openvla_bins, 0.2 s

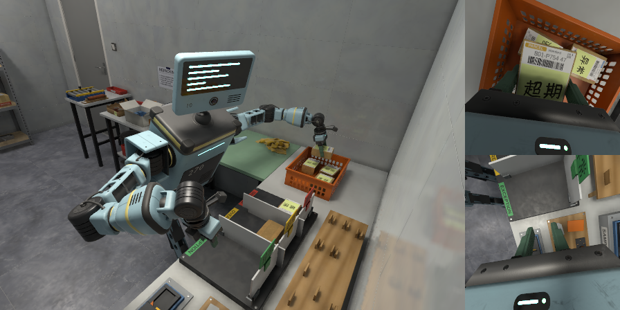R -71 255 768, 16 70 70, 81 31 -50, 34. L 563 -19 1571, 27 91 32, -48 41 -78, 81. Base. Camera 885, 4 -88 -48

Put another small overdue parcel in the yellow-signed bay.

128 128 128 128 128 128 79 103 135 100 128 147 139 176 128 128 128
